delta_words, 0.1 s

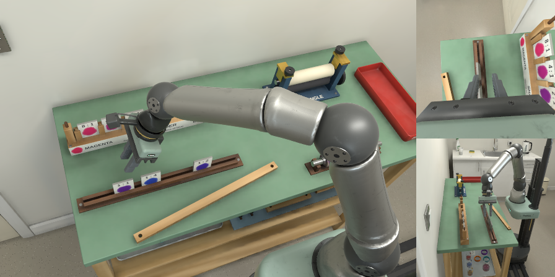R -117 821 463, -40 90 -16, -36 1 93, 28. Base. Camera 940, 8 83 55, 100 -10 0

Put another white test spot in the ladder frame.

R down 13 near 21 tipaway 0 B500500500
